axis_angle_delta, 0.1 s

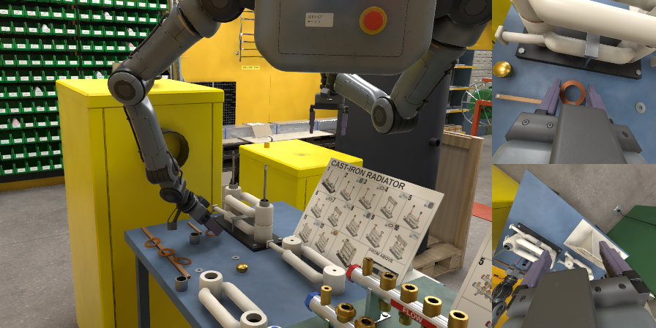R 534 5 347, 0 0 -100, 0 -100 0, 94. L 354 351 35, 45 -50 -74, -75 -67 0, 50. Base. Camera -940 15 608, 95 17 -26, 18 -98 3

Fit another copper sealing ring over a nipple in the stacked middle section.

right position: 0.0 0.1 0.1; rotation: 0.88 -0.46 0.12 0.1
left position: 1.5 -0.2 4.5; rotation: -0.39 -0.50 -0.77 0.1; gripper: 4.6
base: 0.0 0.0 0.0
